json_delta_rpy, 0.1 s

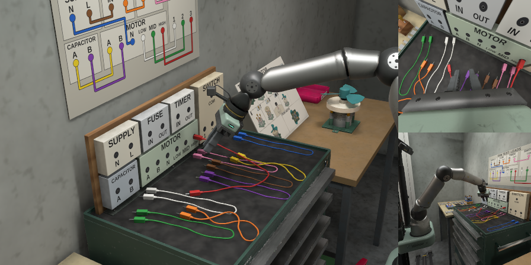R 661 -3 1084, 48 32 -82, 56 -83 1, 22. Camera -6 1069 1732, 49 -76 -43, -85 -53 -3

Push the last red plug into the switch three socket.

{"arm": {"position": {"x": -4.7, "y": 6.3, "z": 0.4}, "rotation": {"roll": -0.2, "pitch": 0.2, "yaw": 1.5}}}
